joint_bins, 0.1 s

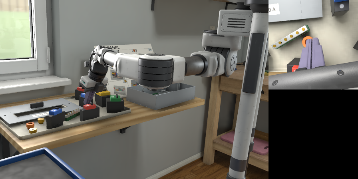R joints -79 90 90 118 102 69 -29, 735 130 67, 39 -7 -92, -22 -98 -2, 0. Torso joints 633. Base. Camera 58 1036 407, 44 -87 -24, -89 -46 4

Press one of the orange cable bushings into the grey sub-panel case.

127 127 127 125 124 128 134 93 127 128 128 128
